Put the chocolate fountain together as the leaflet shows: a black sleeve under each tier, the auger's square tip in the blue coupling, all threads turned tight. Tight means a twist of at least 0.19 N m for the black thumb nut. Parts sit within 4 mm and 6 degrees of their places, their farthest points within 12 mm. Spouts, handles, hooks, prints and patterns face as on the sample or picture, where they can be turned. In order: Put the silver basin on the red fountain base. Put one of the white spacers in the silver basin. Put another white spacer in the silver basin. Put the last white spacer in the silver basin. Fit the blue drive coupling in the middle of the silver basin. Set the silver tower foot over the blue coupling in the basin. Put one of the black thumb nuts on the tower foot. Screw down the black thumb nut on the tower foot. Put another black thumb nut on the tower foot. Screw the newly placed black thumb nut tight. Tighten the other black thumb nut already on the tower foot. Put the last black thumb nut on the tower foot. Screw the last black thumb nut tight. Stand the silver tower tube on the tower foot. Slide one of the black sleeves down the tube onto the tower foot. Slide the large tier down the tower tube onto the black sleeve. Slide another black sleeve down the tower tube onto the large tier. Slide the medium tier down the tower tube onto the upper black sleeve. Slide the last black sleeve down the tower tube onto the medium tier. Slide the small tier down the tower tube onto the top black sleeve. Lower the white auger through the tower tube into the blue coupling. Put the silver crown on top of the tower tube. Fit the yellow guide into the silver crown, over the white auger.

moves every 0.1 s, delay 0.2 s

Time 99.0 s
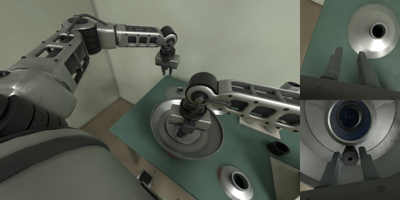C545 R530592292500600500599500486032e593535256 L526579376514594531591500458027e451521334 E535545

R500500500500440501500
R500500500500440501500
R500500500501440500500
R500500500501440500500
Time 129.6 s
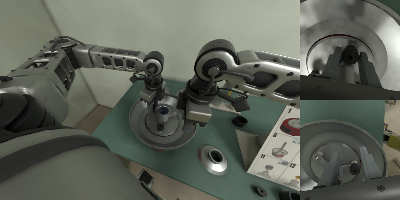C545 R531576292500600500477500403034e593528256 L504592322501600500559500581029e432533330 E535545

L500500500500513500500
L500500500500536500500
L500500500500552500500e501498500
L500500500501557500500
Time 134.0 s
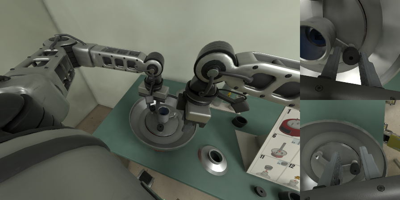C545 R531577292500600500477500403034e593529256 L504592323500600500404500529032e432532330 E535545

L500500501500440500500
L500500500500440500500e500498501
L500500500500440500500
L500500500500440500500
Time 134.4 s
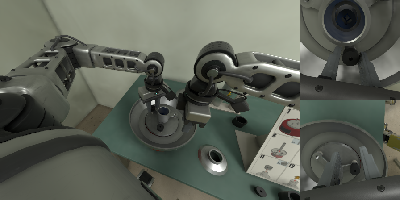C545 R531577292500600500477500403034e593529256 L504592323500600500417500444032e433533330 E535545

L500500500500440500500
L500500500500440499500
L500500500500440499500e499498500
L499500500500440500500
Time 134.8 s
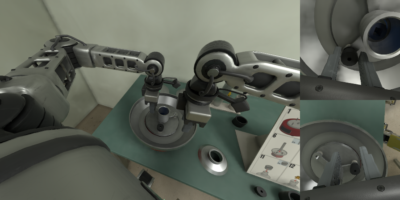C545 R531577292500600500477500403034e593528256 L504592323500600500491500400032e433532330 E535545

L500500500500440500500
L500500500500440500500
L500500500499440500500
L500500500499440500500
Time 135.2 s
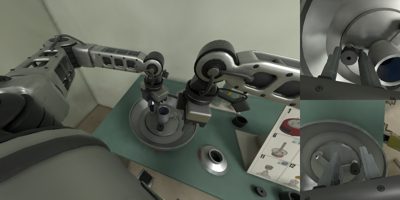C545 R531576292500600500477500403034e593528256 L504592323500600501571500430032e432532330 E535545

L500500500500439500500e500500500
L500500500500439500500
L500500500500440500500
L500500500500440500500e500500500
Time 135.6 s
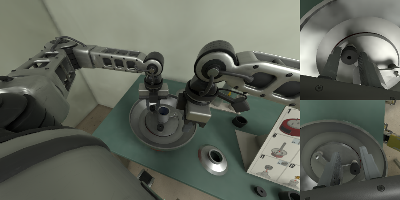C545 R531577292500600500477500403034e593529256 L504592323500600500599500512032e432534330 E535545

L500500500500440500500
L500500499500454500500
L500501500500477500500
hold
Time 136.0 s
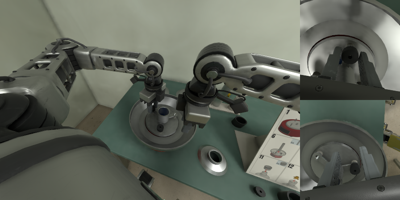C545 R531578292500600500477500403034e593529256 L504593323500600500556500583032e432535330 E535545

hold
hold
L500499500500500500469
hold
L500500500
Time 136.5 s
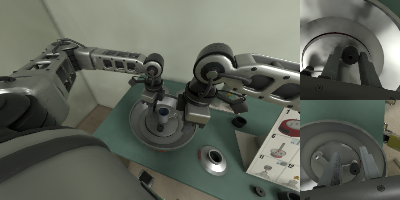C545 R531578292500600500477500403034e593529256 L504593323500600500546500589032e432535330 E535545

hold
L500500500500513500500
L500500500500537500500e501498500
L500500500500554500500
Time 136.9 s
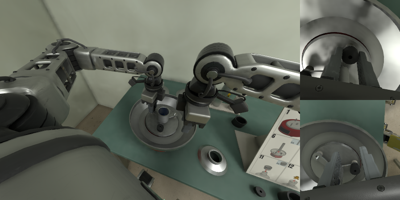C545 R531577292500600500477500403034e593529256 L504593323500600500546500589027e432535330 E535545

L500500500500559500500
L501500500500560500500e501496501
L501500501500560500500
L501500501500560500500
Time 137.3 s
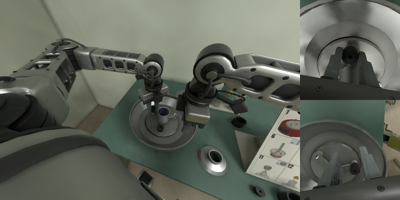C545 R531578292500600500477500403034e593529256 L504593322500600500591500541027e432535330 E535545

L501500501500560500500
L502500501501560500500
L502500501501560500500
L503500500500561499500e501496501
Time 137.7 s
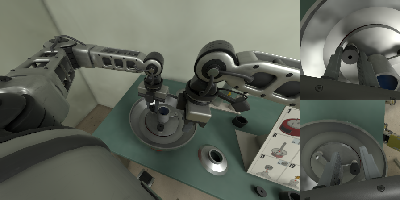C545 R531576292500600500477500403034e593528256 L504592322500600500589500455027e432533330 E535545

L503500500500561499500
L503500500500560499500
L503500499500560499500
L503500499500560499500
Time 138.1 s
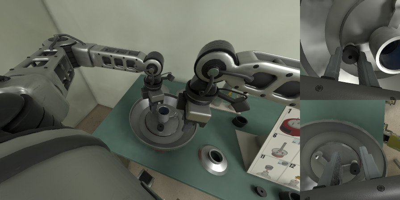C545 R531576292500600500477500403034e593528256 L504592323500600500521500402027e432532330 E535545

L503500499500561499500e502496501
L503500498500561499500
L503500498500560499500
L503500498500560499500
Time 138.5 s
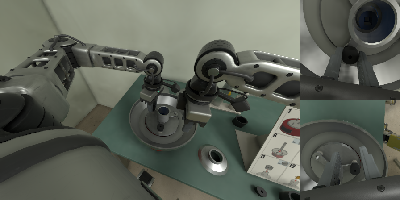C545 R531576292500600500477500403034e593528256 L504592323500600500438500422027e432532330 E535545

L502500498500561500500
L502500497500561500500
L502500497500560500500e501498501
L501500497500560500500
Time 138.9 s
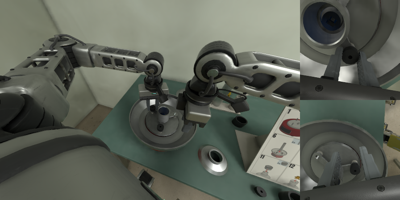C545 R531577292500600500477500403034e593529256 L504592323500600500400500499027e432532330 E535545

L501500498499561500500
L501500498500561500500
L501500498500560500500e501498501
L500500498500547500500
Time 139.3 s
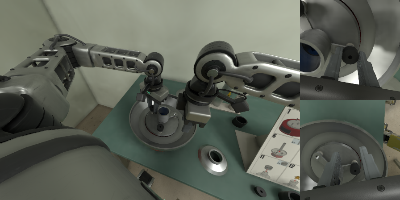C545 R531577292500600500477500403034e593529256 L504593323500600500436500577027e432532330 E535545

L500500499500524500500
hold
L500500499
hold
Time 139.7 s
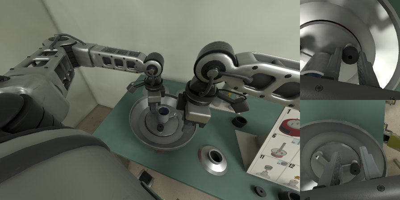C545 R531577292500600500477500403034e593529256 L504593323501600500495500600027e432532330 E535545

L500500499500500500510
L500500499500500500505
hold
hold
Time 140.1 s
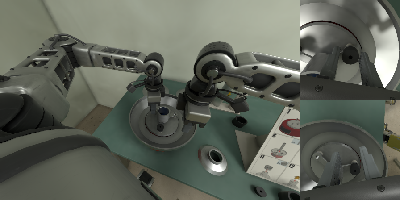C545 R531577292500600500477500403034e593529256 L504593323501600500496500600037e432532330 E535545

L500501500500486500500
L500500500500463500500
L500500500500446500500e501499501
L500500500500441500500
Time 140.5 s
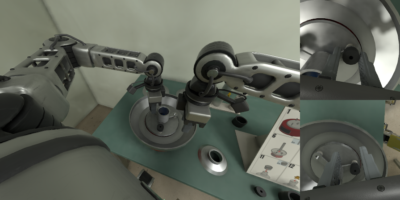C545 R531577292500600500477500403034e593529256 L504593323501600500481500598032e432532330 E535545

L501500500499440500500
L500500500499440500500
L500500500500440500500e500498501
L500500500500440500500
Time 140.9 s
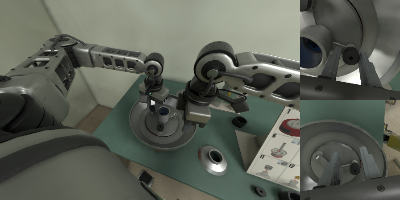C545 R531577292500600500477500403034e593529256 L504593323500600500413500549032e433532330 E535545

L500500500500440500500
L500500500500440500500
L500500500500440500500
L500500500500440499500e499498500
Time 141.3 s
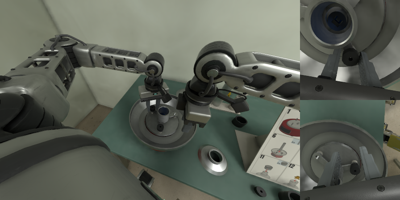C545 R531577292500600500477500403034e593529256 L504593323500600500407500464032e433532330 E535545

L500500500500440500500
L500499500500440500500
L500500500500440500500
L500500500500440500500
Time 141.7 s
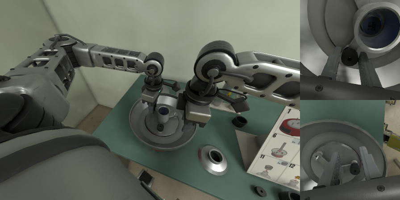C545 R531577292500600500477500403034e593528256 L504592323500600500469500405032e432532330 E535545

L500500500500440500500
L500500500500440500500e501500500
L500500500500440500500
L500500500500440500500
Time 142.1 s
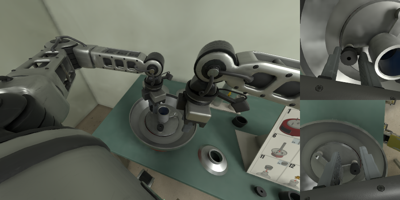C545 R531577292500600500477500403034e593528256 L504593323500600500554500416032e432533330 E535545

L500500500500440500500e500500500
L500500500500440500500
L500500500500440500500
L500501500500440500500e500501500
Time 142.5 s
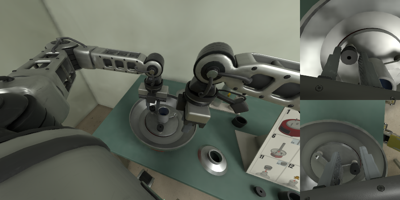C545 R531577292500600500477500403034e593529256 L504593323500600500599500489032e432534330 E535545

L500500500500440500500
L500500500500440500500
L500500500500453500500
L500500500500476500500
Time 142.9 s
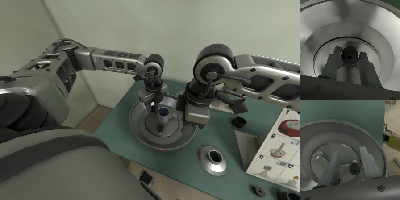C545 R531578292500600500477500403034e593529256 L504594323500600500572500570032e432535330 E535545

hold
hold
L500500500500501500469
hold
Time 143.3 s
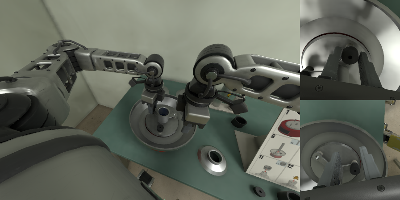C545 R531578292500600500477500403034e593529256 L504594323500600500546500589032e432536330 E535545

hold
hold
L500500500500504500500
L500500500500523500500
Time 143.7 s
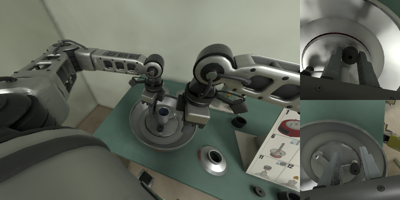C545 R531578292500600500477500403034e593529256 L504594323500600500546500589027e432536330 E535545

L500500500500543500500
L500500500500553500500
L500500500500556500500
L501500500500556500500e500498500
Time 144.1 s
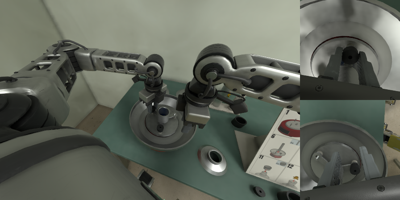C545 R531578292500600500477500403034e593529256 L504594323500600500579500562027e432536330 E535545

L501500501500556500500
L501500501500556500500
L502500501500556500500
L502500501500556500500e501496502
